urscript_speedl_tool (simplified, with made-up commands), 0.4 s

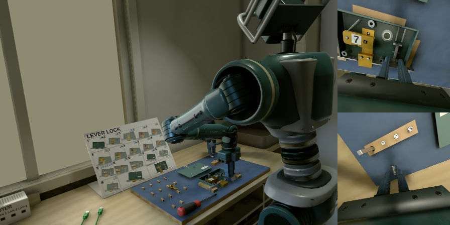R 210 495 1332, 1 100 0, -88 1 -48, 18. L 244 508 1056, 0 100 0, 77 0 64, 21. Base. Camera 550, -1 19 98, 100 7 0

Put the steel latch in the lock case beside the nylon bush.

right: speedl(in_tool([0.002, -0.001, 0.047, -0.02, -0.01, 0.02]), a=5)
right: rq_move(213)
left: speedl(in_tool([0.000, 0.000, 0.000, 0.00, 0.00, 0.00]), a=5)
left: rq_move(229)
set_base([0.000, 0.000, 0.000])
